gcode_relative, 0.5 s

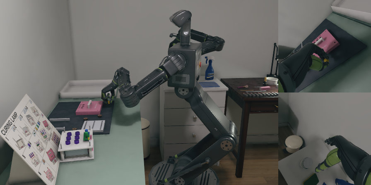R 220 -566 258, 2 -1 -100, 74 -67 2, 96, tips 15 -12 123, 21 106 124, 4 106 125, -13 107 122, -28 104 102. L 481 189 57, 1 0 -100, -96 -28 -1, 5, tips 14 -34 125, 25 -54 126, 6 -55 125, -10 -40 60, -21 -39 54. Base. Camera -276 1686 661, 32 -89 -31, -94 -33 -2

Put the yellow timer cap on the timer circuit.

T2 G91 G1 X0.4 Y-0.9 Z59.1 A0.0 B0.0 C0.0 S0.0
T2 M100 (ring) 0.1 -0.8 -1.2
T2 M100 (little) -0.4 -1.1 -1.7
